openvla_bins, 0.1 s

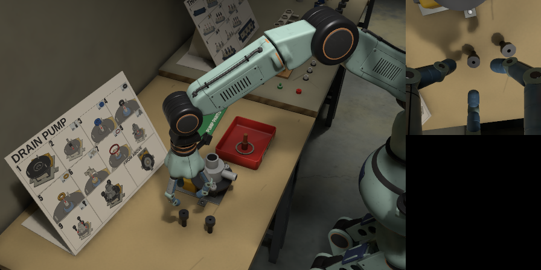R -43 143 1143, 0 75 66, 39 60 -69, 52, tips 0 -34 146, 30 17 146, -30 17 147. Base. Camera 976, 1 -76 -65

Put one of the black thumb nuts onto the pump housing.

127 134 131 129 115 116 94 128 128 128 128 128 128 128 128 128 128 128 128
